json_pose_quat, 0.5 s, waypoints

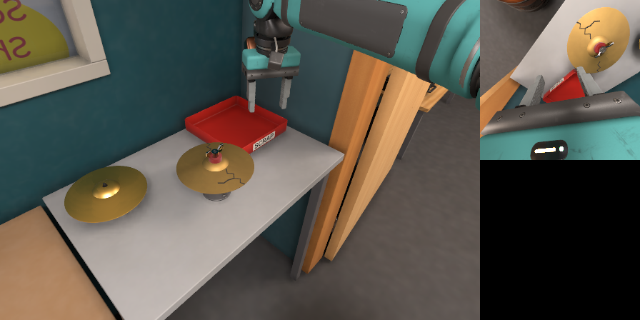R 534 -319 260, -1 -1 -100, 77 64 -1, 64. Camera 329 241 587, 33 -69 -64, -89 -45 2
{"arm": {"position": [0.534, -0.319, 0.260], "rotation": [0.002, -0.427, -0.904, 0.005], "gripper": 0.064}}

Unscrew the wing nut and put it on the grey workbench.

{"arm": {"position": [0.635, -0.242, 0.195], "rotation": [0.001, -0.683, -0.730, 0.001]}}
